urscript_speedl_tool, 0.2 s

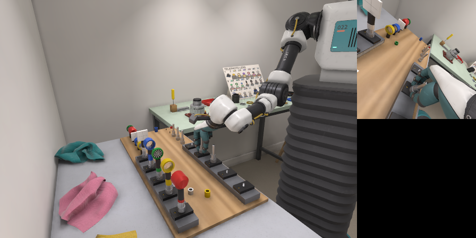R 81 396 745, 0 100 -1, -42 0 91, 14, tips 15 31 124, 24 60 125, 6 60 125, -10 43 56, -22 41 51. Base. Camera 459, -1 34 94, 100 4 0

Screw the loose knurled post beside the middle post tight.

speedl(in_tool([0.001, -0.002, 0.000, -0.01, 0.01, 1.06]), a=5)
rq_move(255)
set_thumb([0.000, 0.000, 0.000])
set_index([0.000, 0.000, 0.000])
set_middle([0.000, 0.000, 0.000])
set_ring([0.000, 0.000, 0.000])
set_little([0.000, 0.000, 0.000])
set_base([0.000, 0.000, 0.00])
